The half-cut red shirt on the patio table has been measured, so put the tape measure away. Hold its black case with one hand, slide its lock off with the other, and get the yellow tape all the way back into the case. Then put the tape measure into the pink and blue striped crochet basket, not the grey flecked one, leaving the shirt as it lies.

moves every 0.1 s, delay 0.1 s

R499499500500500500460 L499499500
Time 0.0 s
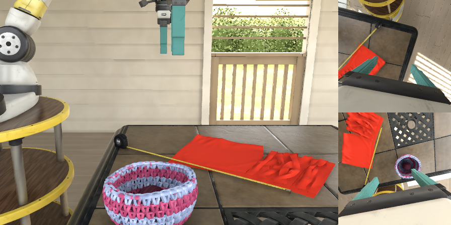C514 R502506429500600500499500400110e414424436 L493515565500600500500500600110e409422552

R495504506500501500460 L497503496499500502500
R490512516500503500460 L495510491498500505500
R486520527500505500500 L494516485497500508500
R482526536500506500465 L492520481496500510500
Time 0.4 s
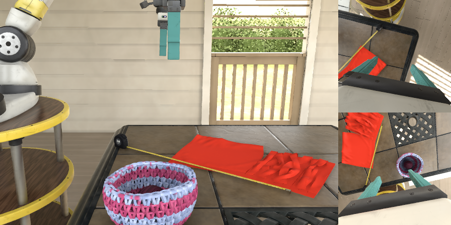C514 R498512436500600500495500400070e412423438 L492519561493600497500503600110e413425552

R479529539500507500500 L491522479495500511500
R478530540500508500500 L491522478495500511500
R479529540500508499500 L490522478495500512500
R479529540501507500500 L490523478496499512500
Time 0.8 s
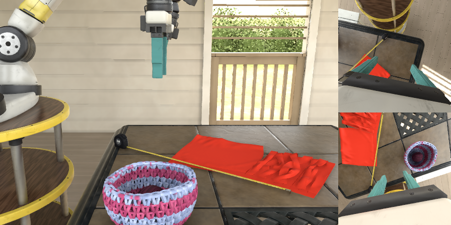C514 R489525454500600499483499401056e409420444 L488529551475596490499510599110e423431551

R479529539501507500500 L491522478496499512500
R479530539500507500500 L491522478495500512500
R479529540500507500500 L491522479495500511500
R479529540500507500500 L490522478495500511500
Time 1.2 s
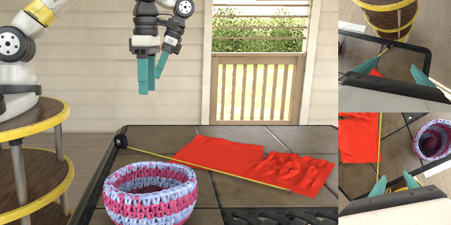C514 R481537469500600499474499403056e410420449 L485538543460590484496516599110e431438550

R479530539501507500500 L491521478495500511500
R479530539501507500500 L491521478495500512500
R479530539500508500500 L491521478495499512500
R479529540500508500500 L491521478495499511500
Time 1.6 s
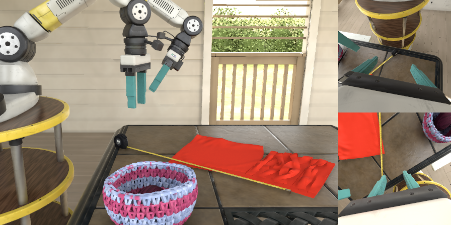C514 R471553489500600499461499408056e414423462 L482549532443579476492523597110e443452549

R479529540501507499500 L491521479495500511500
R479529539501507499500 L492521478495500512500
R480529539500507500500 L492521478496500512500
R480530539500507500500 L492521479496500511500
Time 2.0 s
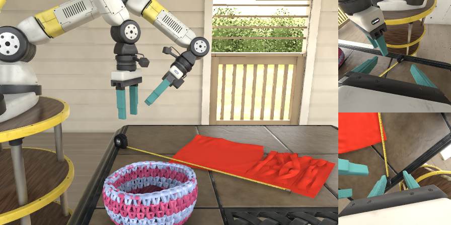C514 R462566507500600499451499413056e418429477 L478559522430565471487528595110e452467546

R481527536501506500500 L492518481496499510500
R483522530501505500500 L493515483496499509500
R488516521501504500500 L495511487497500506500
R492510514501503499500 L496507491498500504500
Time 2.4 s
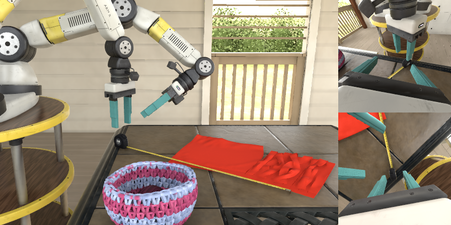C514 R456576520500600500445499417056e418434488 L476565516422554467483531593110e456477544

R495505508 L497504495
R497503504500501500500 L498502497499500501500
R498501501
R499500500 L499500499
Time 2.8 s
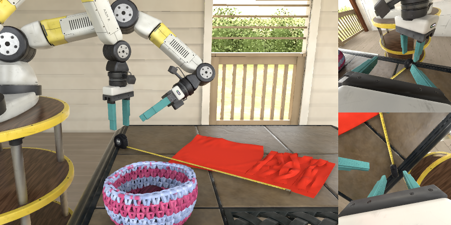C514 R454579524500600500442500418056e418436493 L476567514421551466482533593110e457482543

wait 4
R498499499 L498499499
L498498499
hold
R499499499
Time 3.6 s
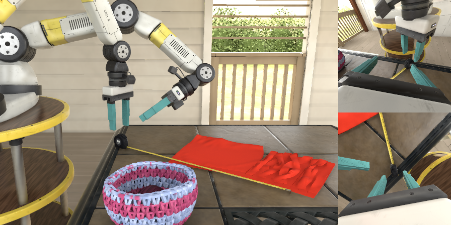C514 R454579524500600500442500418056e418436493 L475567514421551466482533593110e457481544

hold
L498500499500500500460
R499503499 L498500499500500501460
R499510499 L498500499501500501460
R500517499
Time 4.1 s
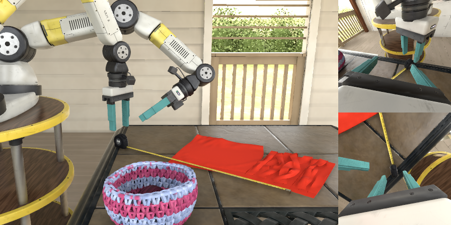C514 R454580524500600500442500418056e418436493 L475567514420550466481533593106e458482543

R500521499 L498501498500499500460
R499519499 L498501498500499500460
R499512499 L498500499500500500460
R499505499 L498499499500500500466
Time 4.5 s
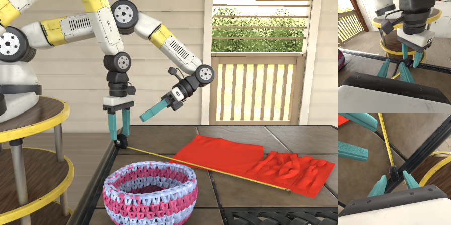C514 R454589523500600500442500418056e422442497 L475568513420550466480532593024e458482543

hold
hold
R499499499501500500460
R499499499501500500460
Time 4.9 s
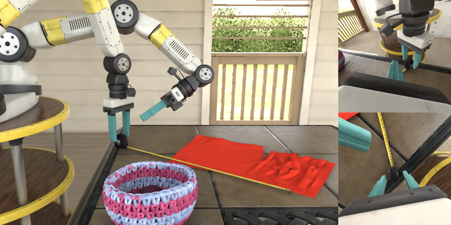C514 R454589523500600500442500418056e423443497 L475568513420550466480532593000e458482543

R499499500500500500460
R499500500
R499500499500500500460
R499499499500500500470
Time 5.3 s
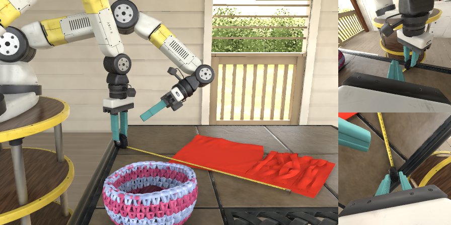C514 R454590523500600500442500418025e423443497 L475568513420550466480532593000e458482544

hold
hold
hold
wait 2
R500492499499500497500 L497501498
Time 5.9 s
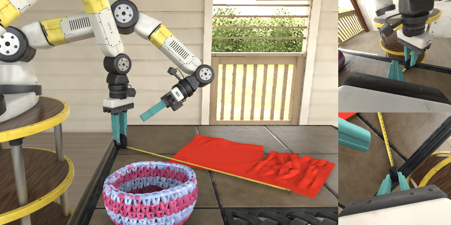C514 R454589523500600500442500418024e423443497 L475568513420550466480532593000e458482543

R500485498497499495500 L495502497
R500484495497494496500 L493503497
R500486490498489497500 L492504497500500499500
R500490485499486498500 L492504496
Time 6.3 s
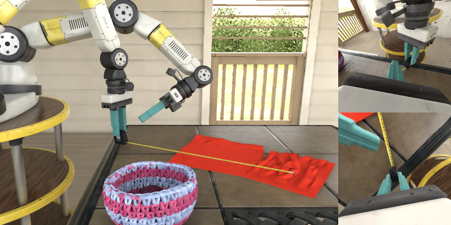C514 R454585523505600497446500416024e418439499 L473569512420550466480532593000e457481543

R500492483500485499500 L492503496
R500494482499485500500 L492504496
R500495483499485499500 L492504496
R500495484500485499500 L492504496
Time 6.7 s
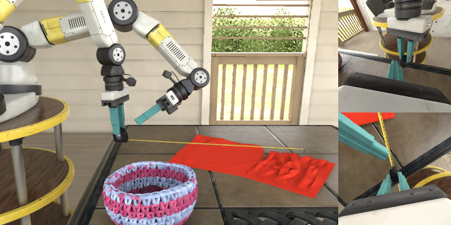C514 R454581515507600498469500405024e417434491 L469571511421550466481532593000e457479543

R500495484500486499500 L492504497500501499500
R500497487499489499500 L494503497
R499497492499493499500 L495501498
R499498496500496500500
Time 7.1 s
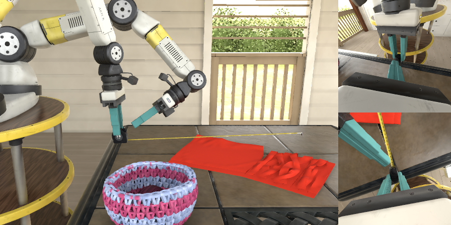C514 R455580509509600499488500401024e418432486 L467573510421551467482532593000e457478543

hold
hold
R499499500500500499500
hold
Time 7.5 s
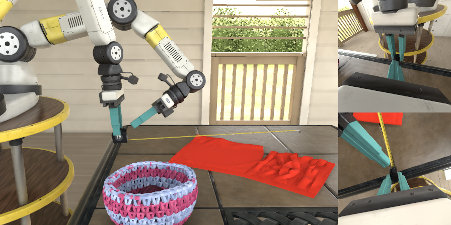C514 R455580508509600499491500400024e418432486 L467573510421551467482533593000e457478543

R499499499
L498500499
L494503497
L489506495500499500500
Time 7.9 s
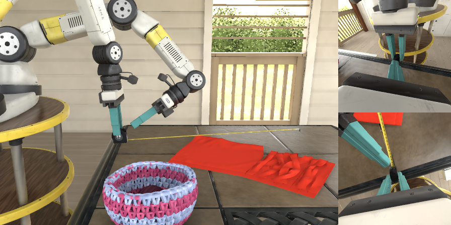C514 R455580508509600499491500400024e418432486 L466573510421551467482532593000e457478543

L488505495
L491503497
L493502498
L494501498
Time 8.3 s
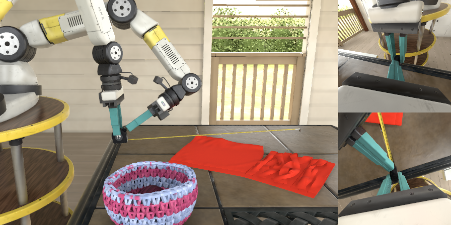C514 R455580508509600499491500400024e418432486 L462576508421551466481533593000e456477543

L494499498
L493497499
L493496499
L494497500
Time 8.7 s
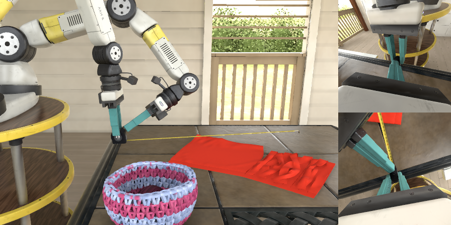C514 R454580508508600499491500400024e418432486 L461575508421551466481533593000e456476544

L499495501
L504493503
L509493510
L513493518
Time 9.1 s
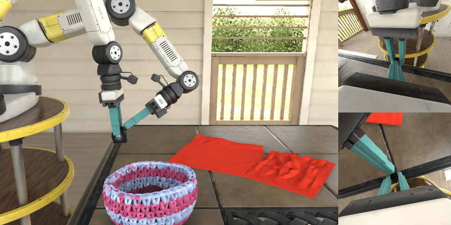C514 R455579508509600499491500400024e418432486 L462573509421551466481533593000e455475545

L513495525
L510497528
L507499525
L504500520
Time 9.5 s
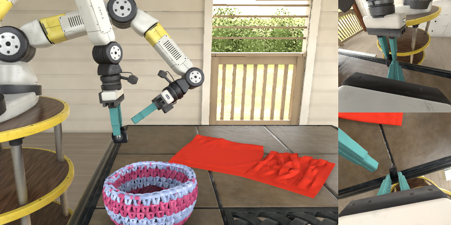C514 R455580508509600499491500400024e418432486 L467571519421551466481533593000e455477548

L501500510
L499500502
hold
hold
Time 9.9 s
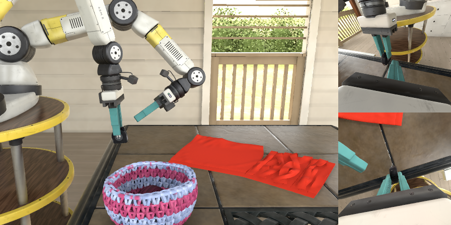C514 R455579508509600499491500400024e418432486 L468572525421551466481533593000e455479550

R503490490
R506481480501500501500
R508473472 L499499499
R511468467502500501500
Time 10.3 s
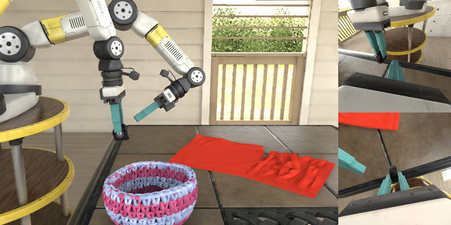C514 R457574503508600500491501400024e417429480 L468572525421551466481533593000e455479550

R512467464502500501500
R513470461502500501500
R514475459
R515480457501500501500
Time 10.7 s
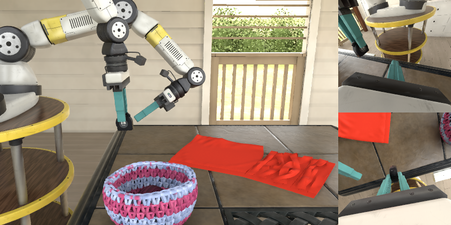C514 R463560486507600503491504400024e413422460 L468572525421551466481533593000e455479550

R515485456502500502500 L499499500
R515488455
R515491454502500501500
R516494453
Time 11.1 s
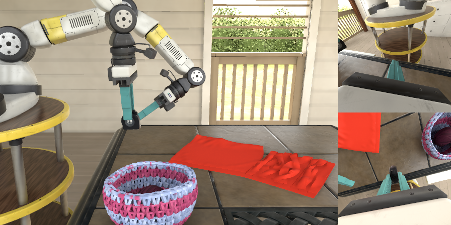C514 R471554464505600506491506401024e410421442 L468571525421551466481533593000e455479550

R516497453501500501500
R516498453501500501500
R516499453502500500500e509511473
R516500453502500500500
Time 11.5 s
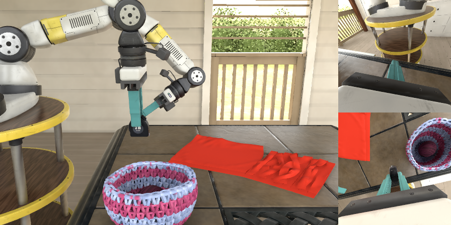C514 R478553445503600508491508401024e412423435 L468571525421551466481533593000e455479550

R515500453502500501500
R515500455
R513500461501500501500
R510500469
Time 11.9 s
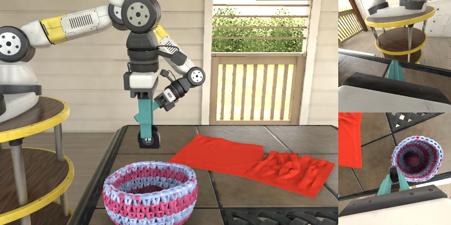C514 R485553425502599511491511401024e415429424 L468571524421551466481532593000e455479551

R507500478
R504499486500500500500
R502499492
R501499496
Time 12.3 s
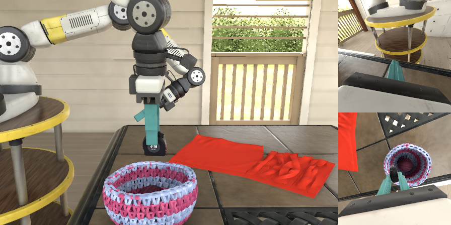C514 R488554416501599512491512401024e418433418 L468571524421551466481532593000e455479550

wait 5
R499499501
hold
R499499501
hold
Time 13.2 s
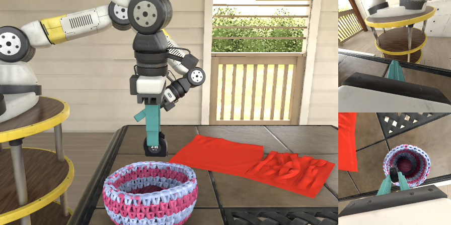C514 R489554415501599512491512401024e418433418 L468571524421551466481532593000e455479550

hold
R498512502501500499500
R496526504
R497532505
R498531505
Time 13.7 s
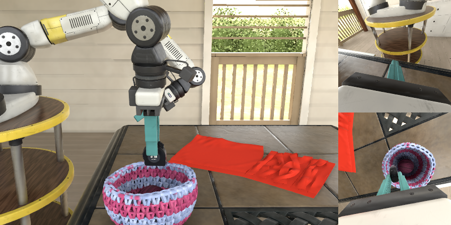C514 R488563417501599513491513401024e422436417 L468571524421551466481532593000e455479550

R499528504
R499523503
R499517502
R499511501
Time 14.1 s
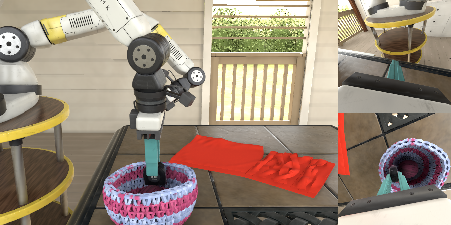C514 R488574418501599513491513401024e427442416 L468571524421551466481532593000e455479550

R499505498
R498501495
R498499492
R498499489
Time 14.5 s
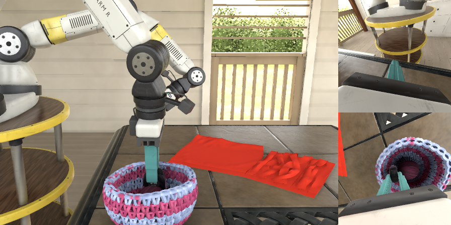C514 R488576416501599513491513401024e428443415 L468571524421551466481532593000e455479551

R498499488
R498499488
R498499491
R499499495499500500500
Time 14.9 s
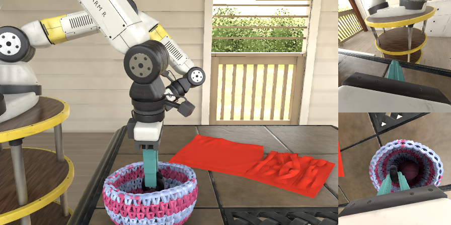C514 R487576411501599513491513401024e427444412 L468571524421551466481532593000e455479551

R499501503496500500500
R499503509493500501500
R499507510492500501500
R499511508493500501500
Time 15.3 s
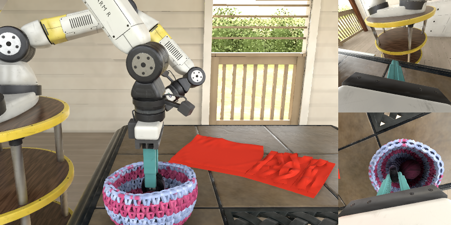C514 R488577413501600506491506401024e429443416 L468571524421551466481532593000e455479551

R499515505496500500500
R499516502
R499513500
R499510499
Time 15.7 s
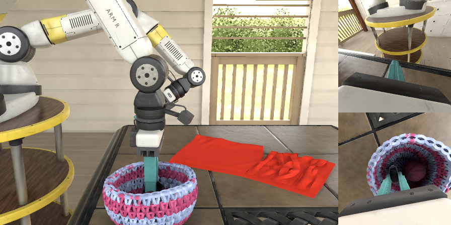C514 R487585415500600501491501400024e434446422 L468571524421551466481532593000e455479550

R499506500
R499503500
hold
hold
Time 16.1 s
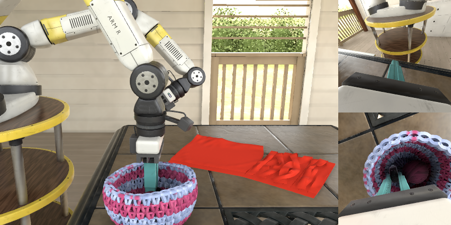C514 R487587414500600501491501400024e435448421 L468571525421551466481532593000e455479551

R499499500500500500510
R499499501500500500505
hold
hold
hold
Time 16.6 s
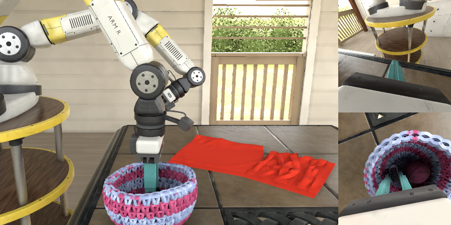C514 R487587415500600501491501400029e435448422 L468571524421551466481532593000e455479550

hold
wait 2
R499488500
R499475500
R499461500
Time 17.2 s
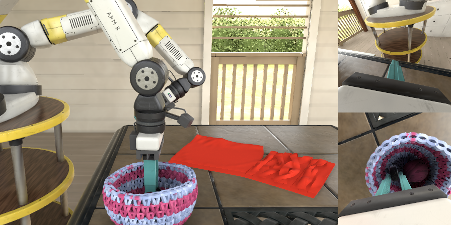C514 R487584415500600501491501400029e434446422 L468572524421551466481532593000e455479550

R499452500
R499448500
R499449500
R499456500
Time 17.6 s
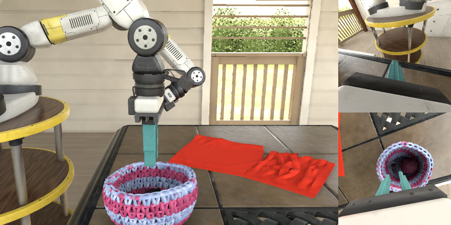C514 R487560414501600501491501400029e421433424 L468571524421551466481532593000e455479550

R499467500
R499482501
hold
hold
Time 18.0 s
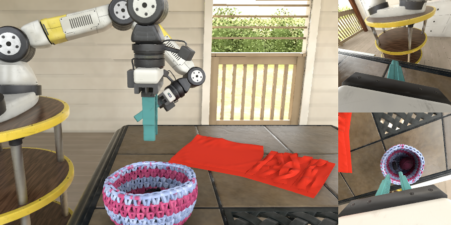C514 R487551415500600501491501400029e417429425 L468571524421551466481532593000e455479550

hold
R499499500
hold
hold
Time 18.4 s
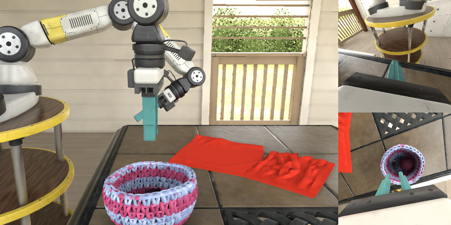C514 R487551415500600501491501400029e417429425 L468571524421551466481532593000e455479550

hold
hold
hold
hold
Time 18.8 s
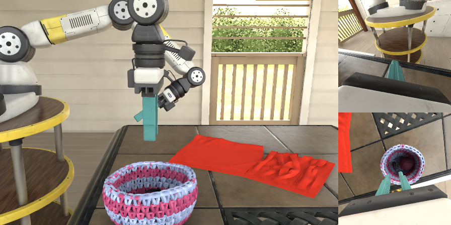C514 R487551414500600501491501400029e417429425 L468571524421551466481532593000e455479550

done
